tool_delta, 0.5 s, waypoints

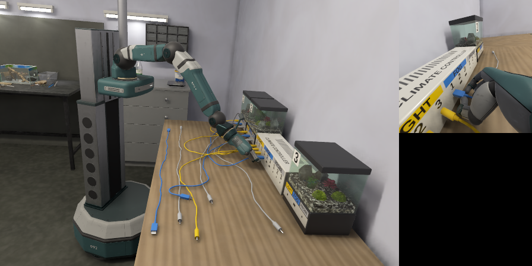R 278 464 971, 74 66 12, 13 4 -99, 4, tips 17 34 106, 18 60 108, 6 45 63. Base. Camera 491, 3 35 94, 100 -8 0

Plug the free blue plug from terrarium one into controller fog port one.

R499500499500500500496t502506498i501494498m500500500 B500500501
